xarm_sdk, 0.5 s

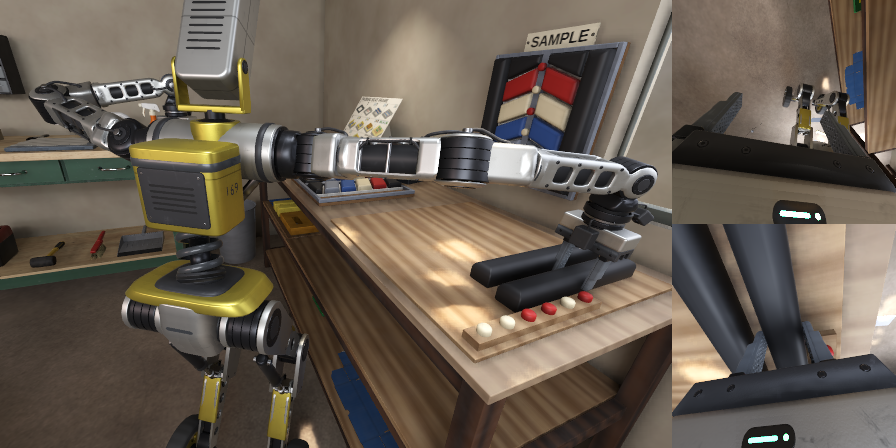R 36 -768 38, 9 5 -99, -82 -57 -10, 50. L 302 296 158, 0 0 -100, 0 -100 0, 110. Base. Camera -599 -400 364, 90 18 -39, 21 -98 3
right.set_servo_cartesian([35.9, -767.8, 38.5, -174.1, -0.3, -55.1])
right.set_gripper_position(383)
left.set_servo_cartesian([301.9, 296.0, 157.8, 180.0, 0.0, 0.0])
left.set_gripper_position(850)
base.move(0.0, 0.0, 0.0)

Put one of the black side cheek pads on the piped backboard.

right.set_servo_cartesian([42.5, -760.8, 89.9, -174.2, -0.2, -55.1])
right.set_gripper_position(306)
